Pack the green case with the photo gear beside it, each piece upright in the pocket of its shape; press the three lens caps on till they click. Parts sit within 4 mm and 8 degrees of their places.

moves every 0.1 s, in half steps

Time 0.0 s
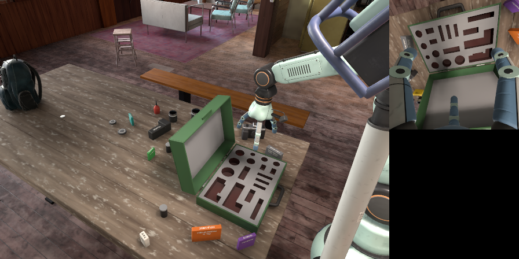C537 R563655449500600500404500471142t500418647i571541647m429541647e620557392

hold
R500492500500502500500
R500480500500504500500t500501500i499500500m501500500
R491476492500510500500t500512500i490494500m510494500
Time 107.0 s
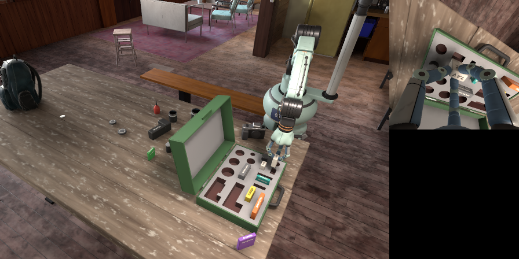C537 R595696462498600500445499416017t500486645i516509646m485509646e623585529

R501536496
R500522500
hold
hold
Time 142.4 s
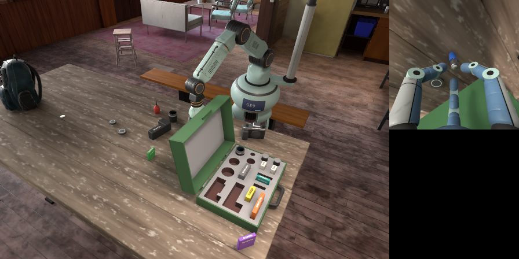C537 R509705522512599497595487472030t500477647i520511646m480511647e554593573

hold
hold
R502510499
R506522500
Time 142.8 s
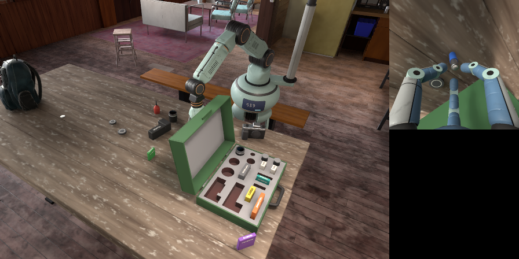C537 R509706522512599496595488472030t500477647i520511646m480511647e554593573

R506532500
R506536498
R504530499
R502520499
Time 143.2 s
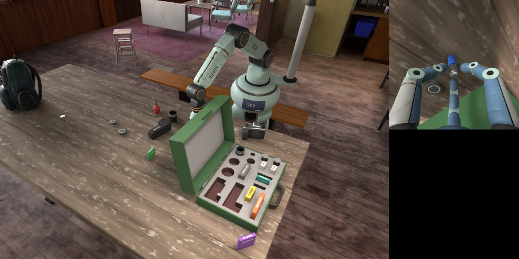C537 R510712522512599497595488472030t500477647i520511646m480511647e553596571

R500512500
R500504500
hold
Rt500506500i496498500m505498500
hold
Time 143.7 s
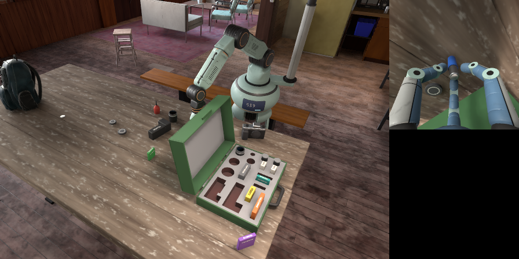C537 R510714522512599496595488472028t500478647i519511646m481511647e553597570

Rt500506500m505497500
Rt500506500i496498500m505497500
Rt500506500i496498500m505497500
Rt500506499i496498500m505497499
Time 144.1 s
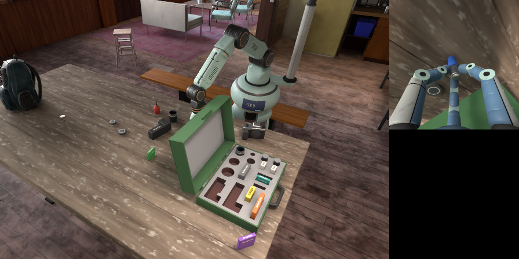C537 R510714522512599496595488472017t500485647i515509647m486508647e553597570

Rt500503498i498499499m503498498
Rt500505497i493496496m507495496
Rt500508496i490494494m511493494
Rt500508496
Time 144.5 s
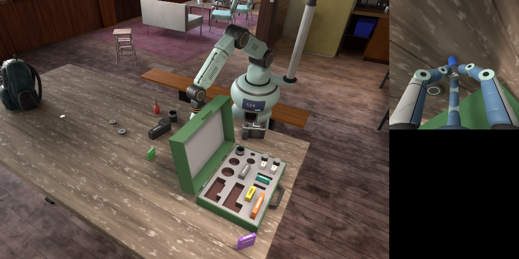C537 R510714522512599496595488472015t500486647i514509646m487508647e553597570

hold
Rm510495494
hold
R500496500
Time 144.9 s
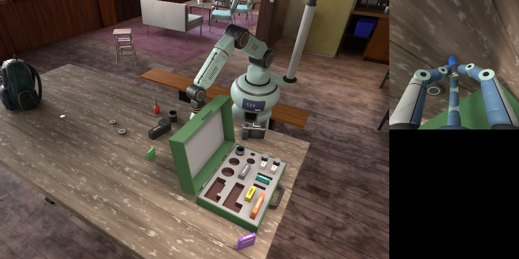C537 R510714522512599496595488472014t500486647i514508646m487507646e553597570

R500480500
R499462503501498502500
R507454515498496501500
R522452528497494499500
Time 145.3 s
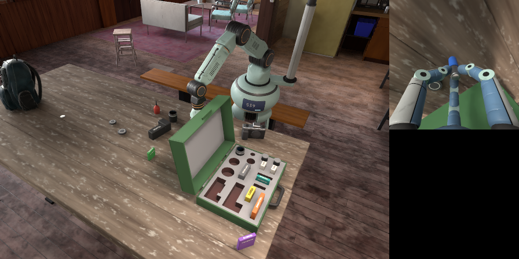C537 R511707523511599496596488473014t500486647i514508646m487507646e555592573

R543450551495492497500
R559450569492490496500
R574454574492488496500
R583460565494488496500
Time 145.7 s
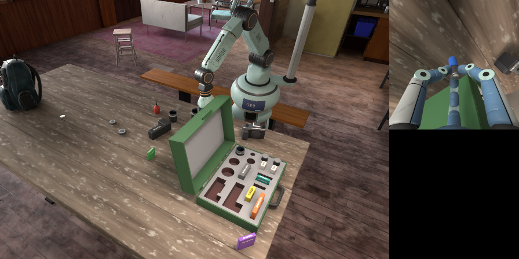C537 R523697536513599491597485481014t500486647i514508646m487507646e564576583

R596468533495488497500
R606476502497488497500
R607488472499490496500
R603496450499492498500
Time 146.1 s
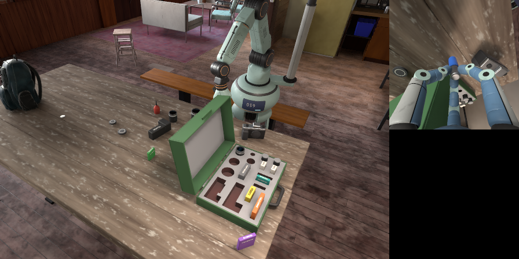C537 R545691538515598489598484489014t500486647i514508646m487507646e577567588

R600500434499492498500
R596502427499490498500
R589504419500490500500
R582506413501488502500
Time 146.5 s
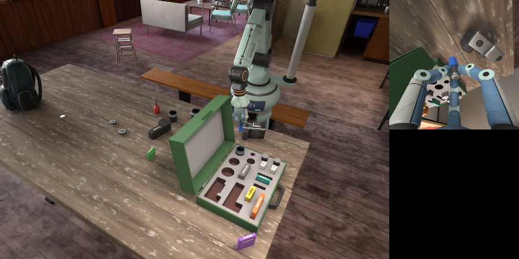C537 R565692523515598491599484496014t500486647i514508646m487507646e585568582

R572508406501484502500
R555508399503482503500
R526508396506478504500
R502510400506474504500
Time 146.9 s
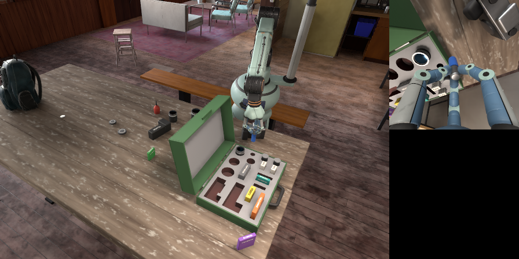C537 R577693502513599497599487509014t500486647i514508646m487507646e588577569

R491514417505476503500
R490516440505482503500
R493522467503490501500
R497526486
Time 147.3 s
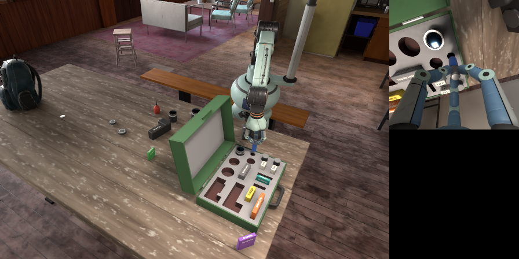C537 R575697488512599503597488522014t500486647i514508646m487507646e587589558

R499516498498498501500
hold
hold
hold
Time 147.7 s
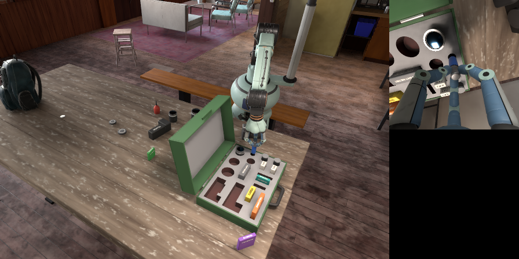C537 R575699488511599502597489523014t500486647i514508646m487507646e587590558

R500502500i491494495m510496495
R499506498503500501500
R499508498503500503500
R499510498503500503500
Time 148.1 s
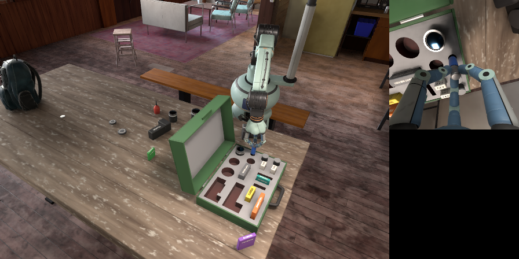C537 R575701487510599504597489523014t500486646i514508646m488508646e587591557

R500510500
R500510500
R500510500
R502512499
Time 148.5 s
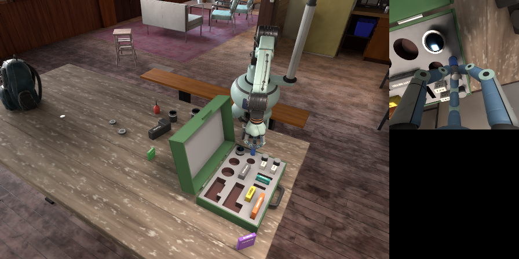C537 R575703488510599504597490523014t500486646i514508646m488508646e587593556

R502512499
R500510500
R500510500
R500510500
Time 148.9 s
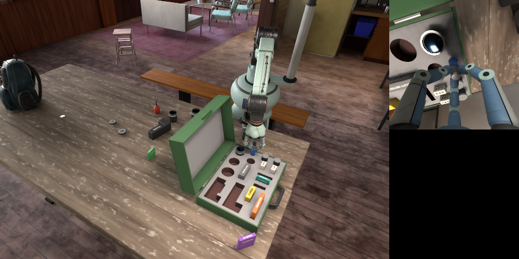C537 R575705487510599504597490523014t500486646i514508646m488508646e587594555

R500510500m509495496
R500512500
R500512500
R500512500
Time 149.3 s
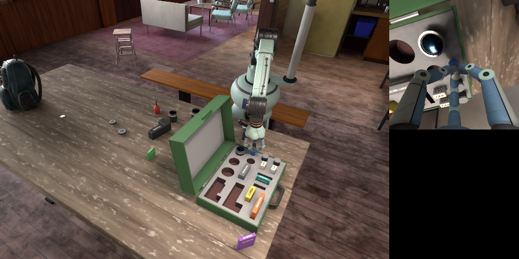C537 R575708487510599504597490523014t500486647i514508646m487508647e587595554

R500510500
R500510500
R500512500
R500512500
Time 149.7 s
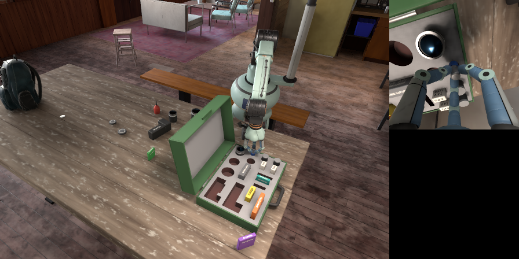C537 R575710487510599504597490523014t500486647i514508646m487508647e587597553

R500508500
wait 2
Rt500504498i495497498m505497498
Rt500500501i499500500m501500500
Rt500498500i502501500m498501500
Rt500496500i503502500m496502500
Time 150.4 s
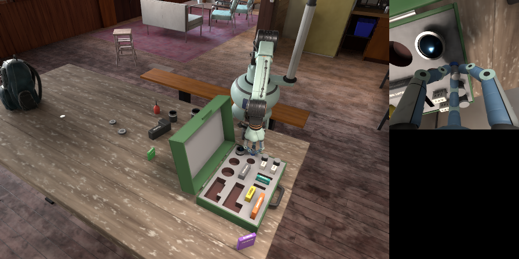C537 R575711487510599504597490523017t500485647i516509646m486508647e587597553

Rt500493499i505503500m495503500
Ri505503500
Ri501501500
hold
